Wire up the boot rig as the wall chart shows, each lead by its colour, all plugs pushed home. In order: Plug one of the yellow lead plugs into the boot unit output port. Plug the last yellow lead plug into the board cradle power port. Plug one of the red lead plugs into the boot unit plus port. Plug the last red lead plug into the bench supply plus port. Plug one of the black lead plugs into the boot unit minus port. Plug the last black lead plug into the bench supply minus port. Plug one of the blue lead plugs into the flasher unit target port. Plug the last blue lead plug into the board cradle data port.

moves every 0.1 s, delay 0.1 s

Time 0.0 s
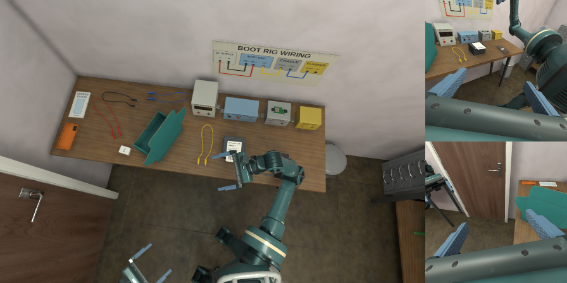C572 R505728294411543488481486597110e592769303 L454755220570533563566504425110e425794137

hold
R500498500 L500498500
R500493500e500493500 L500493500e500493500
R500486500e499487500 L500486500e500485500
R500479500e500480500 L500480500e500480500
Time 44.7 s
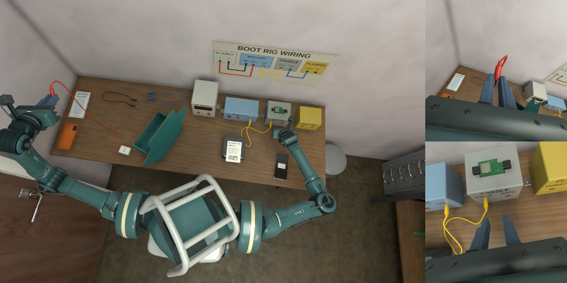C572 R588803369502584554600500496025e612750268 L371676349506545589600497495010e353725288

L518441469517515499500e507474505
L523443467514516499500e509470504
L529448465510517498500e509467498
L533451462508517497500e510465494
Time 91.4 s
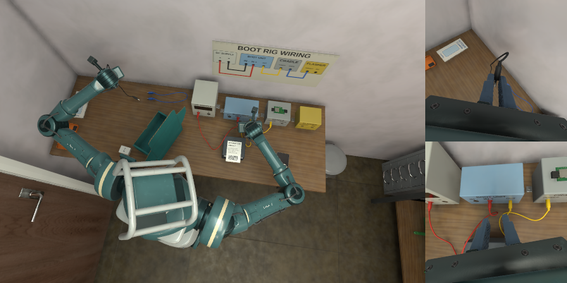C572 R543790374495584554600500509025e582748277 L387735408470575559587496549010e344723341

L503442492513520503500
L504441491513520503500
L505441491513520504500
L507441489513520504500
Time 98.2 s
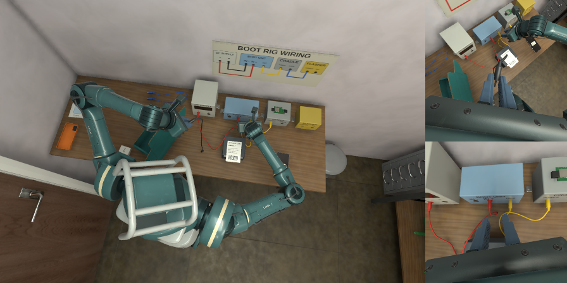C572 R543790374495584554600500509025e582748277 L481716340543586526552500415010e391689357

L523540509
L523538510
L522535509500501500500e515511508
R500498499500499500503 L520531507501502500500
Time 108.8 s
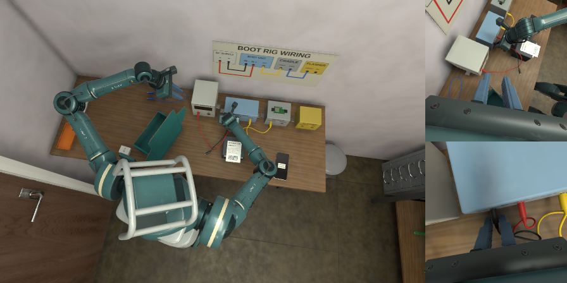C572 R523820389505592539599500487020e559759304 L467743387555584503505500400023e368705356

hold
R500500499500500500510
R499492493500498500500
R498480484499495499500
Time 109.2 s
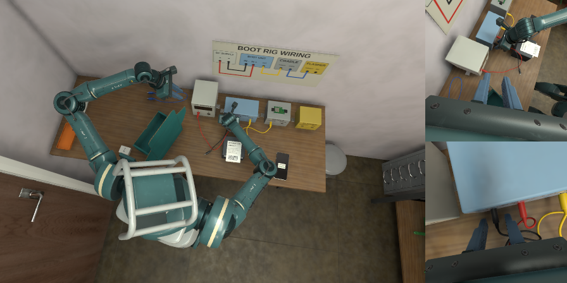C572 R523820389505592539599500488035e559759304 L467743387555584503505500400023e368705356

R495472480499488499500
R493472480498479499500
R491475481497474498500
R487478480497473498500
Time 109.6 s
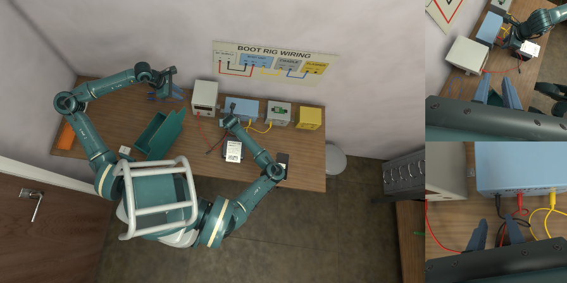C572 R521808381498593538599498510035e566755300 L467743387555584503505500400023e368705356

R484483478497473498500
R483487476497473498500
R482492475497473498500
R482496474497474499500
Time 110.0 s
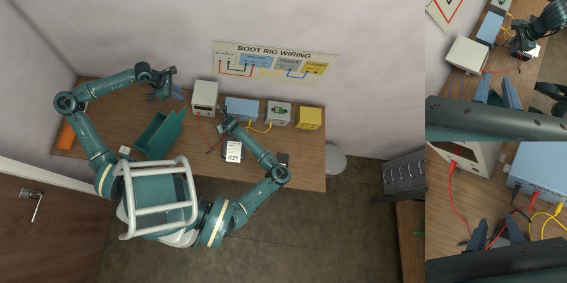C572 R514801370488594531587495549035e570750297 L467743387555584503505500400023e368705356

R482500474497474499500
R483502474497473498500
R483506474497473498500
R484511475497473498500
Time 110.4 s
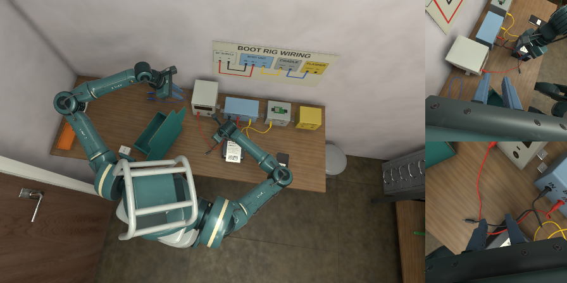C572 R507802359480596521560495579035e572749295 L467743387555584503505500400023e368705356

R485518477497473498500
R487523480497474498500
R489526484497474498500e494505506
R491528488497473498500e492506508
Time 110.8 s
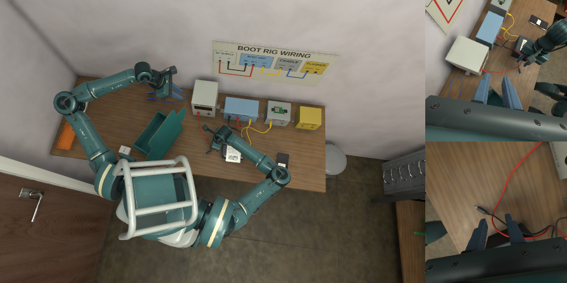C572 R501810349477597509525497597035e571752295 L467743387555584503505500400023e368705356

R492526492497475498500
R494524495498479498500
R497516498499485499500
R499507499
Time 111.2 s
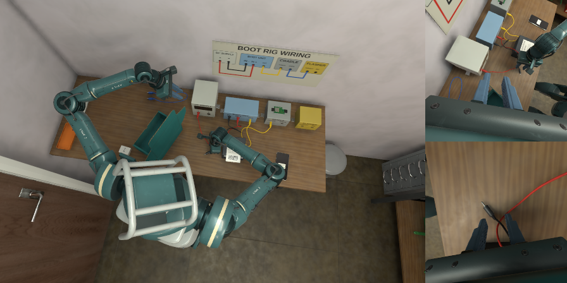C572 R498821346479598498490500599035e567755299 L467743387555584503505500400023e368705356

hold
hold
R500500500500499499495
R500500498501494495500
R499501497502490490500
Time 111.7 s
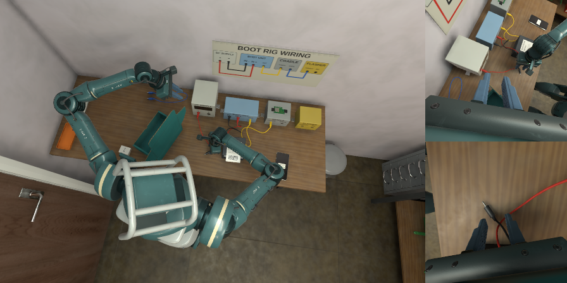C572 R498822346480598497486500599034e566756299 L467743387555584503505500400023e368705356

R498502496503487488500
R499502497503488488500
R497504496502492492500
R494507495
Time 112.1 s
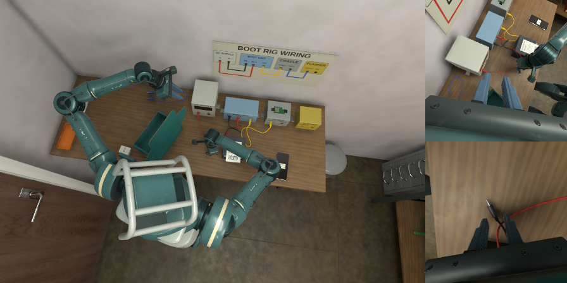C572 R497822344496600499470500595030e562753304 L467743387555584503505500400023e368705356

R494510496
R495511498
R497509499
R499506499
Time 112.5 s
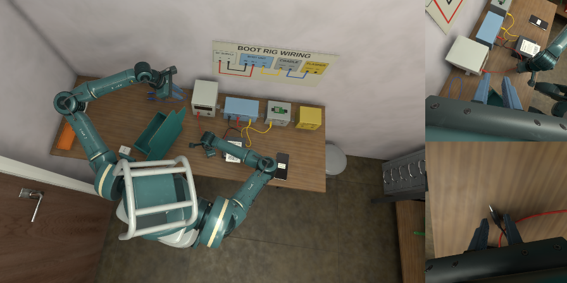C572 R495826343499600500467500594030e560755306 L467743387555584503505500400023e368705356

hold
R501501500500500500470
hold
hold
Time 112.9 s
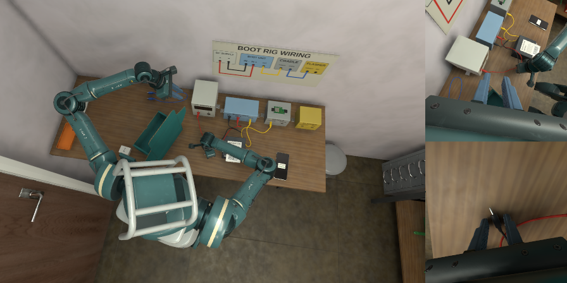C572 R495828343499600499467500594028e559756306 L467743387555584503505500400023e368705356

hold
hold
hold
R500498500500501500500
